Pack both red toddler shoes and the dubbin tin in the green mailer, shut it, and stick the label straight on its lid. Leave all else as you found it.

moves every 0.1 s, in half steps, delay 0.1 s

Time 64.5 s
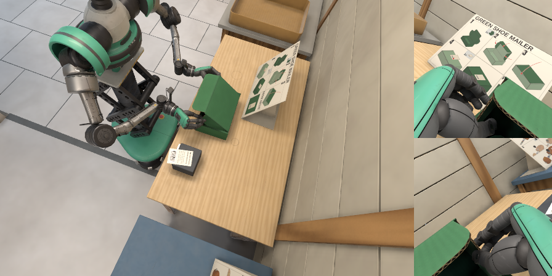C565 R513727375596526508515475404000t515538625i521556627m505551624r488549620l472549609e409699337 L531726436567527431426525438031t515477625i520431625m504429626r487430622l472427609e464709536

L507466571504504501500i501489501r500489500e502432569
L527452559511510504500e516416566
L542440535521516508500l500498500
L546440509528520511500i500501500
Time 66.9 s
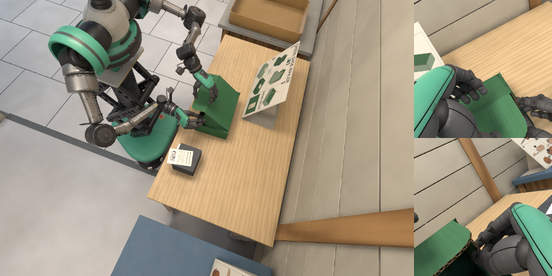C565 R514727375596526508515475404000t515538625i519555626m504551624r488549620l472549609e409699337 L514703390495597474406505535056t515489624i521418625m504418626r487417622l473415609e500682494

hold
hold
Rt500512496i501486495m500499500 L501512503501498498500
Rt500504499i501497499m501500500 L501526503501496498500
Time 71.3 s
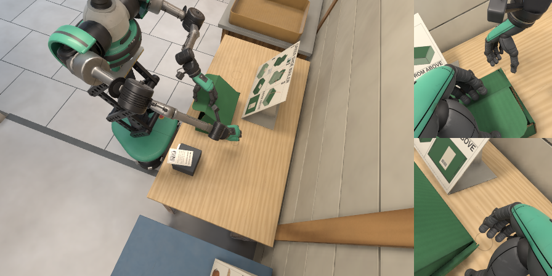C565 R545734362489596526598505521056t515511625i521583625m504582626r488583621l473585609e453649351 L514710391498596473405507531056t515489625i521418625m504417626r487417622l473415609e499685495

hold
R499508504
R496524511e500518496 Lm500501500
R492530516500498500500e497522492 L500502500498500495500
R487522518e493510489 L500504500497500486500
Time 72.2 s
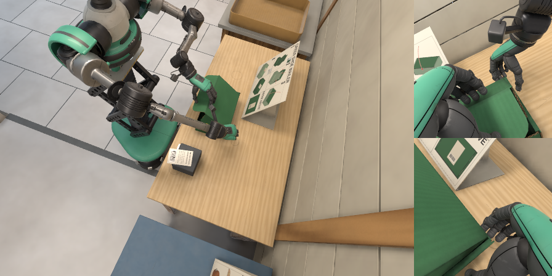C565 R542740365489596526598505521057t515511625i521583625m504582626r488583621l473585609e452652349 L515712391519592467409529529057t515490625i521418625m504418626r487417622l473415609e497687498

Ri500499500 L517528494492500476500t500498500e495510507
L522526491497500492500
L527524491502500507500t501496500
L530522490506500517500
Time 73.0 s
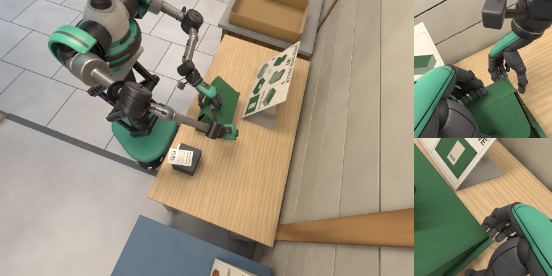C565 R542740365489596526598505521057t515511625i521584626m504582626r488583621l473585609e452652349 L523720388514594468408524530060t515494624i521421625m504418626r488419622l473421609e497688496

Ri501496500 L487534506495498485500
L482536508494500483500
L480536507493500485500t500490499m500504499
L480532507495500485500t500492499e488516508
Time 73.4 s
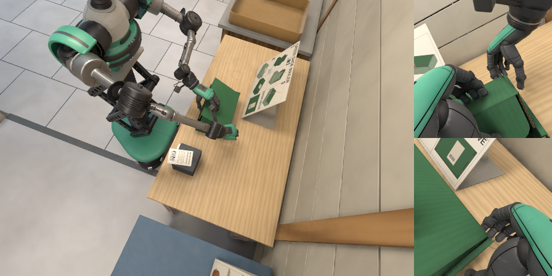C565 R543740365489596526598505521057t515511625i522583626m504582626r488583621l473585609e452652349 L520726389525590465411536529058t515491625i521421625m504416626r488417622l472422609e495693498

Ri500496499 L485524505495500490500m500506499r500501500e493510506
L490514503t500493500i500502500m500506499r500501500
Lt500494500
Lt500495500i500501500r500501500
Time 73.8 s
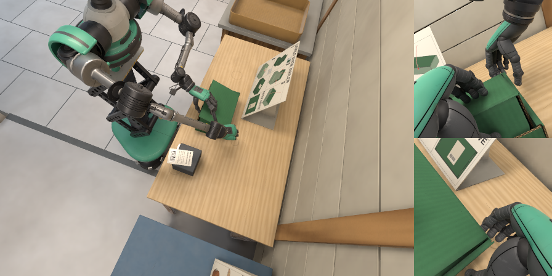C565 R543740365489596526598505521055t515511625i521581625m504582626r488583621l473585609e452652349 L519729389530588463413542528058t515491624i521420625m504415625r488416622l472422609e494694499

Lt500496500m500505500
R498486493t500505500i500499500m500494500r500495500l500496500 L490498503t500498500i499500500m500503500
R496464481t500511500m500488500r500489500l500490500e486488482 L479488509t500499500i500501500m500501500r500501500
R495440468t500512500i500500501m500488500r500488500l500490500e475480471 L471484521507498505500t500501500i500499500m500499500r500499500l500499500
R491426460t500511500m500489500r500489500l500490500e471472470 L471486536515496506500t500503500i501498500m500497500r500498500l500498500
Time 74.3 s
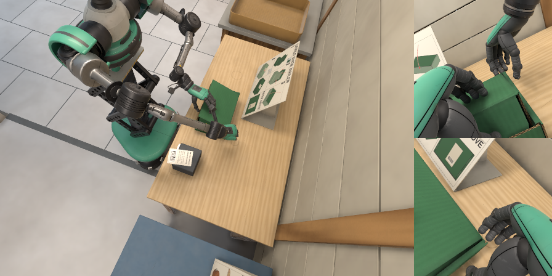C565 R542733362489596526598505521041t515520625i521580625m504572626r488573621l473576610e449649346 L515727391529589465413540528057t515490624i521420625m504415626r488416622l472422609e494694500

R481428461501502492500t500504500m500494500r500495500l500497500e461460462 L477502538517494506500t500504500i500497500m500496500r500496500l500497500
R467440464501504481500t500504500r500496500l500496500e435458446 L480524529511496506500t500504500i500497500m500496500r500496500l500496500
R453462472500506472500t500502499i500498499r499500500e415466436 L482540519507498505500i500498500
R449478483501508464500t501508498i500494499m500497499r499500500l500497500 L486540510
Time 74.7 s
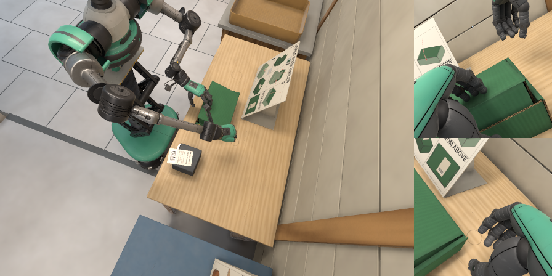C565 R537722355498597526598497519033t515525625i521581626m504566626r488567621l473571610e441643339 L511729397527592472411535529067t514494624i522416625m505409626r488411622l472418609e494694502

R443496491502508462500t500502500m500499500r500499500l500498500 L487538506
R445498492502510462500i500491500 L490528503m499503500
R447498493502510462500i500498500m500501500 L490522503m499504500r500501500
R446500495502508462500t500507498i500497500m500499499 L490520503m500505500
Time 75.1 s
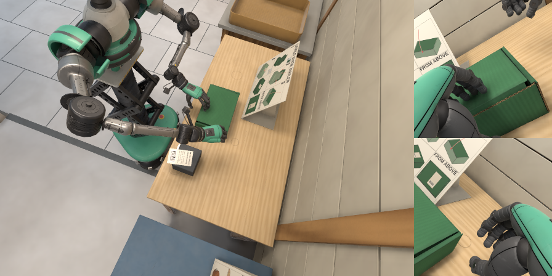C565 R526720352530592525593466512025t515528624i521572625m504565625r488566621l473569610e416646324 L509736399527593473411534529069t515495624i522415625m504407626r488411622l472417609e491696503

R453500493499506468500t500499500i500499500m500501500 L493516502m500506500
R467500492500506477500t500498500i500496500 Lr500501500
R478500496500504483500i500496500 Lm500506500
R482502497501502487500i500496500
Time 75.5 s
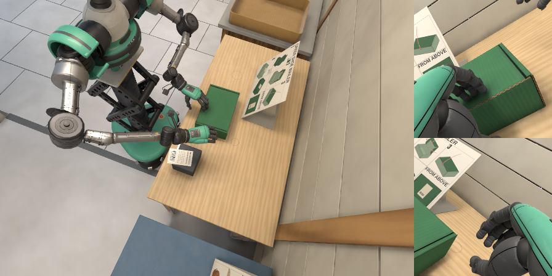C565 R519719351548585523586449508024t515528624i521569625m504566625r488566621l473569610e400660321 L508738399527593473411534529068t515495624i522415625m504409626r488412622l472417609e491697503

R481502499501502487500t500503500i499500500m500499500
R481500499501504485500t501509498i500498499m500498499
R481498499501504485500t501512497i500496499m500497499 Lm500505499
R484498498501502487500t500497500i500498500m500501500 Lm500505499
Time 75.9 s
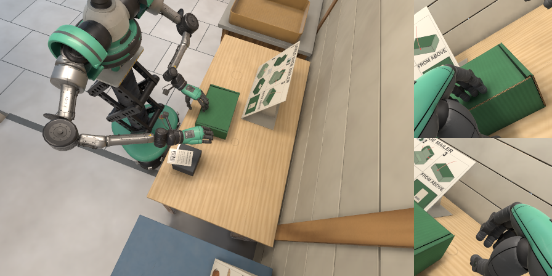C565 R516719350556580522581441506014t516535623i521566624m504564625r488566621l473569610e391670322 L508738399527593473411534529067t515495624i522415625m504411625r488412622l472417609e491697503

R485498501501502487500t499492502i500500501
R485498501501502487500
R485498501501502487500
R482500496501504485500t500499500 Lm500503501
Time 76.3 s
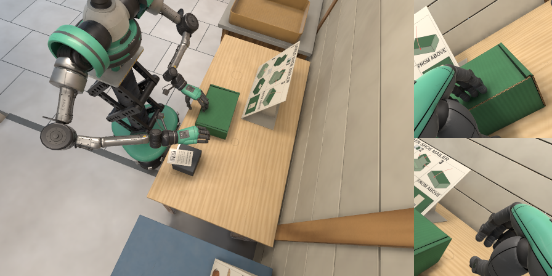C565 R512719350563575521575435506023t515528624i521566625m504566625r488566621l473569610e383681326 L508738399527593473411534529067t515495624i522415625m504412625r488412622l472417609e491697503

R474500495501506481500 Lm500502501
R460502491500508478500
R452502486498508476500
R432502483497512473500 Lm500501501
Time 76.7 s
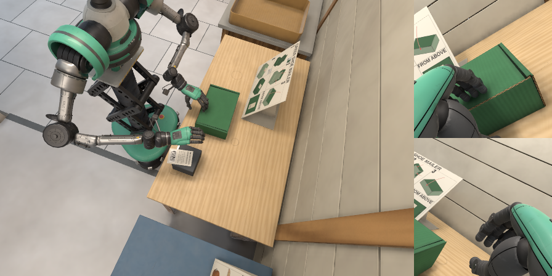C565 R505719349574565518565424503023t515528624i521566625m504566625r488566621l473569610e371701342 L508738399527593473411534529067t515495624i522415625m504412625r488412622l472417609e491697503

R408502478498516471500
R391502476497518475500
R389502477496518483500 Lm499500500
R390502480495516492500
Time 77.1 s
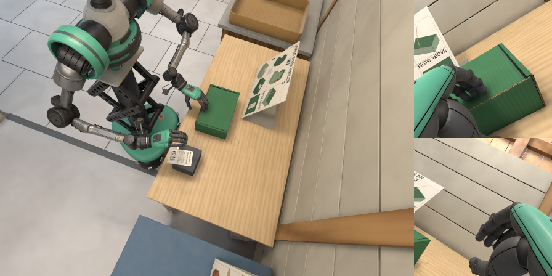C565 R484719343585552506552415498023t515528624i521566625m504566625r488566621l473569610e356714374 L508738399527593473411534529067t515495624i522415625m504412626r488412622l472417609e491697503

R390502480496516499500
R393500479497516503500e443470583 L502502501
R396500480497516507500e448464575 Lm500499500
R412500484498512510500e457462558
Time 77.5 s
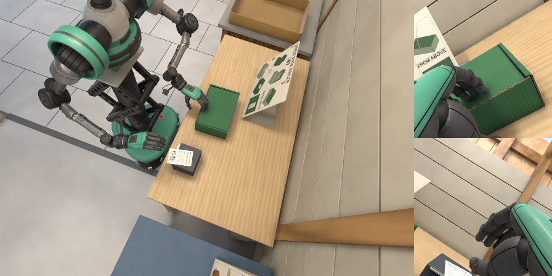C565 R461720338584554493554416494023t515528624i521566625m504566625r488566621l473569610e343708392 L508738399527593473411534529067t515495624i522415625m504411625r488412622l472417609e491698503

R431500489499510508500e467466541
R462498494500506504500e481478523
R486500497e493492506
Re501500498 Lm500500501
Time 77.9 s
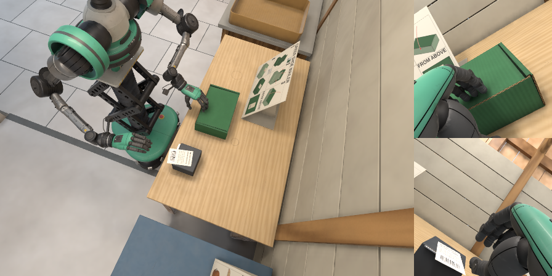C565 R451720336581558489557418492023t515528624i521566625m504566625r488566621l473569610e338703398 L508738399527593473411534529068t515495624i522415625m504410625r488412622l472417609e491698503

hold
hold
hold
R519520496 L503484508t500495500i499505500m500504500r500504500l500503500
R535544492 L506466517t500489500i499510500m500510500r500510500l500509500e510482519
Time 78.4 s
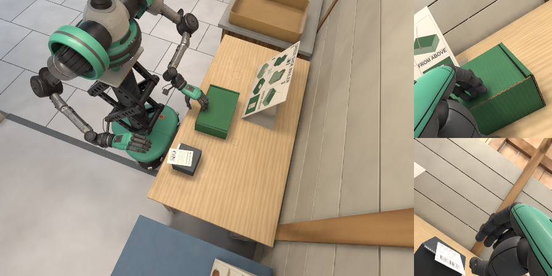C565 R451720336581557489557418492023t515528624i521566625m504566625r488566621l473569610e339704397 L508738399527593473411534529067t515495624i522415625m504411626r488412622l472417609e491697503

R549562489e531532463 L510456536t500487500i499512500m500512499r500512500l500510500e511474538
R553568490 L512460554t500488500i500511500m500512499r500512500l500504500e507472556
R547564490499498502500 L512466558t500490500i500505500m500511500r500505500l500503500e503476559
R537550493 L510472547t500497500i500503500m500505500r500505500e501480548
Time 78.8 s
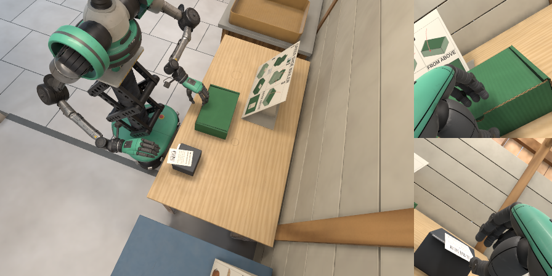C565 R462733334581557490557418492023t515528624i521566625m504566625r488566621l473569610e347711391 L510730408527593473410534529039t515481624i521429626m504425625r488426622l472426610e493692513

R523530496 L505486526t500497500m500504500r500504500e500488528
Li500502500m500501500r500503500
L500500500t501493499i500505499m500502500
Lt500499500i500501500m500501500
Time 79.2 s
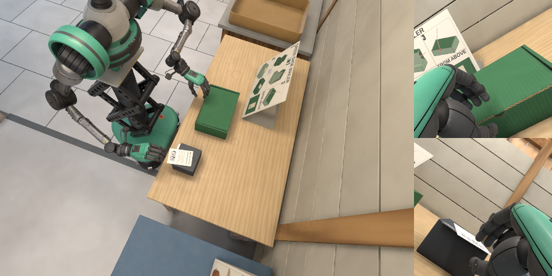C565 R466739333581558490557418493023t515528624i521566625m504566625r488566621l473569610e350713389 L511727412527593473411534529032t515477624i521431625m504430625r488430622l472428610e493690517

Li500499500
Lt500502500
hold
R498498499
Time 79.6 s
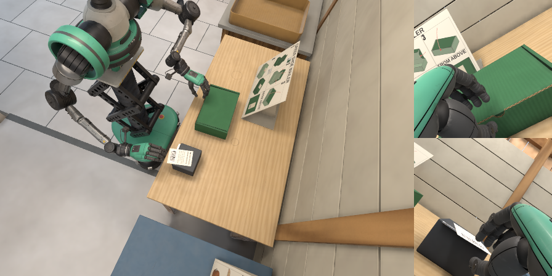C565 R465739333581558490557418493023t515528624i521566625m504566625r488566621l473569610e350713389 L511727412527593473411534529030t515476624i521431625m504431625r488430622l472428610e493690517

hold
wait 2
R520500497 L513498505503508499500
R541500492t500503500i500497500m500498500r500498500l500497500 L526496510506516500500
R550500491t500505500i500495500m500495500r500496500l500494500 L542494514509526499500
